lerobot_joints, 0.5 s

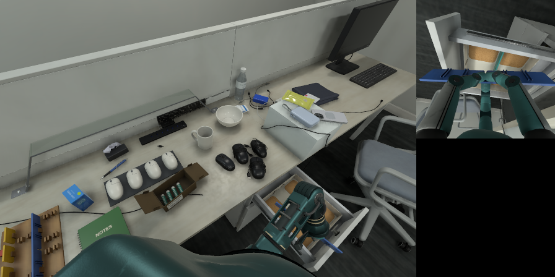R joints 4 15 95 -40 -111 -70, 485 -106 721, 27 -7 -96, 54 84 9, 1, tips 0 -8 151, 6 3 151, -11 6 153. Torso joints 579. Base. Head 41 49. Camera 88 51 1471, 49 43 -76, 66 -75 0
{"j1.pos": 4.5, "j2.pos": 15.2, "j3.pos": 94.7, "j4.pos": -40.1, "j5.pos": -110.6, "j6.pos": -70.0, "grip.pos": 1, "thumb_x.pos": 0.0, "thumb_y.pos": -7.7, "thumb_z.pos": 150.9, "index_x.pos": 5.9, "index_y.pos": 3.4, "index_z.pos": 151.5, "middle_x.pos": -10.7, "middle_y.pos": 6.2, "middle_z.pos": 153.0, "t1.pos": 578.9, "forward.pos": 0.0, "left.pos": 0.0, "turn_left.pos": 0.0, "pan.pos": 41.1, "tilt.pos": 49.2}

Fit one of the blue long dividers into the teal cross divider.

{"j1.pos": 4.5, "j2.pos": 14.9, "j3.pos": 95.4, "j4.pos": -40.2, "j5.pos": -110.8, "j6.pos": -70.2, "grip.pos": 0, "thumb_x.pos": 0.0, "thumb_y.pos": 0.0, "thumb_z.pos": 146.6, "index_x.pos": -5.7, "index_y.pos": -3.3, "index_z.pos": 143.9, "middle_x.pos": 5.4, "middle_y.pos": -2.7, "middle_z.pos": 143.3, "t1.pos": 578.9, "forward.pos": 125.4, "left.pos": 0.1, "turn_left.pos": 0.0, "pan.pos": 41.1, "tilt.pos": 49.2}
